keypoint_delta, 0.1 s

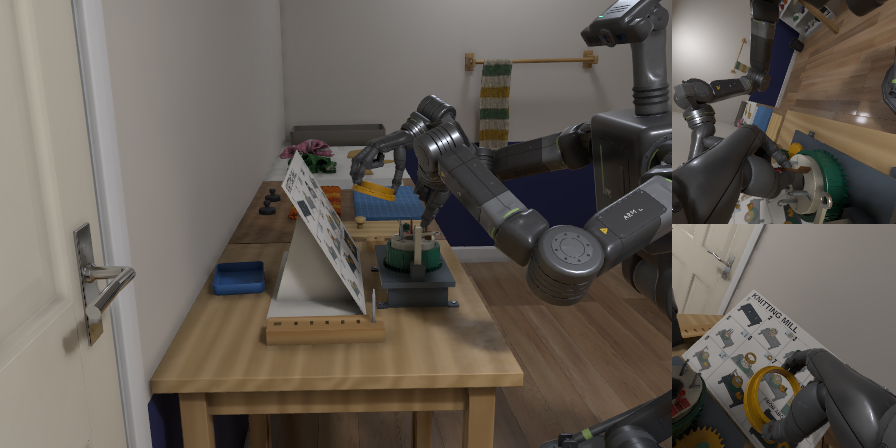R 85 292 1399, -29 94 -19, -89 -34 -31, 78, tips 16 2 125, 24 94 126, 6 95 125, -10 43 56, -22 42 51. L 179 339 1251, -32 91 28, -47 11 -87, 0, tips 16 -39 124, 17 -54 125, 6 -45 63, -10 -42 56, -22 -42 51. Base. Camera 498, -1 26 96, 100 2 0

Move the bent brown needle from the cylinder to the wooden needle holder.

R500500500487495495513505505t501542494i497477500m501478497r500499500l500500500 L500472500t502489496i501510496m500500500r500500500l500501500
